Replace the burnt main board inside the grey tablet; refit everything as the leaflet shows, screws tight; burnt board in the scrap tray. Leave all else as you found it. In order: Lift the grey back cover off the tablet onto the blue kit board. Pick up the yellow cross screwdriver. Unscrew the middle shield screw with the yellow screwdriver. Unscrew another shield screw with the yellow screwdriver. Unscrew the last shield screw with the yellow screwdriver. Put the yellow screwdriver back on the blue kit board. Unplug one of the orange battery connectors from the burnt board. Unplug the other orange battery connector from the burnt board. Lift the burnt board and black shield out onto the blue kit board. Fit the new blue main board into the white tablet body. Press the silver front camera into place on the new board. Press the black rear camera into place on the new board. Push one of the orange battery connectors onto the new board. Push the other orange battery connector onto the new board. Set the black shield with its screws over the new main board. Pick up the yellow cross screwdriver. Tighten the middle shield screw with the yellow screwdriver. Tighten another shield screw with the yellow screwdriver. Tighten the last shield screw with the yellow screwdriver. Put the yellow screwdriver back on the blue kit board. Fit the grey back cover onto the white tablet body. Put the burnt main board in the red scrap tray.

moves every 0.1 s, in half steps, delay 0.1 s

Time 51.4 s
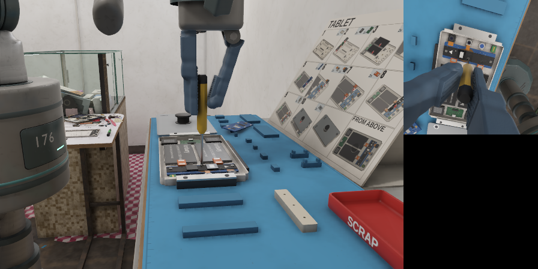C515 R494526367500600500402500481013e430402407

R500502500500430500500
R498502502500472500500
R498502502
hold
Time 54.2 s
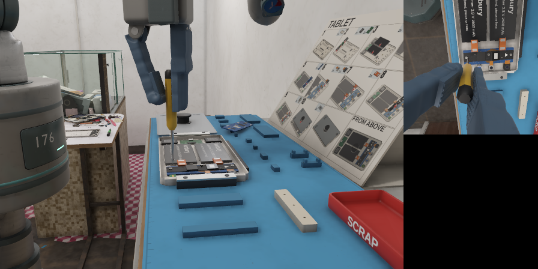C515 R486524364501600500594499467013e424399407

R490498499500620502500
R490496501498620502500
R492498503500620500500
R492502503500622500500
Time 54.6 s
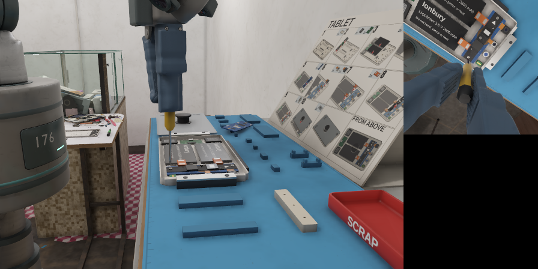C515 R484524363500600500535500406013e424399407

R492504503500614500500
R496504504500572502500
hold
R500498502500504500500
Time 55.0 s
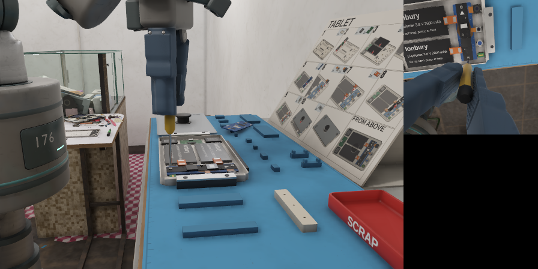C515 R483525364500600500471500404013e424399406

hold
hold
R498502502
R498508502500492500500
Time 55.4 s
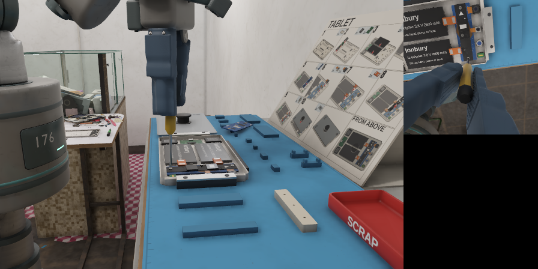C515 R483525363500600500470500405013e424399406

R500506502500452500500
R504502502500408500500
R504502502500384500500
R504502504500380498500
